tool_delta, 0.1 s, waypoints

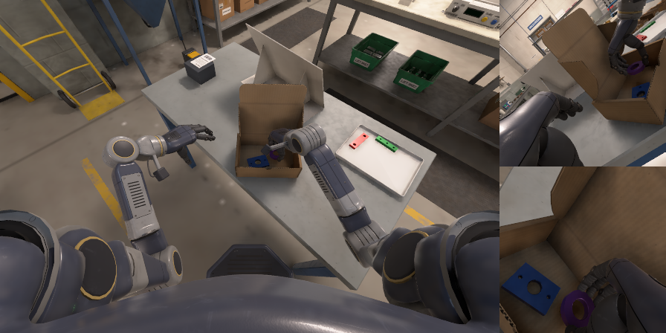R 99 587 398, 0 100 0, -32 0 95, 46, tips 15 14 124, 21 75 125, 4 75 125, -13 68 122, -27 71 109. L -169 521 364, 27 93 26, -67 38 -64, 96, tips 15 12 123, 21 -104 125, 4 -106 125, -12 -106 121, -28 -105 102. Base. Head 0 60. Camera 1454, 0 87 49, 100 0 0

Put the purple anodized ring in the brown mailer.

R498499529499501501486t501522496i499485497m500492498l500500500 L500500500499501500500t500500500i500498499m500500500r500500500l500500500 B500500500 E499500
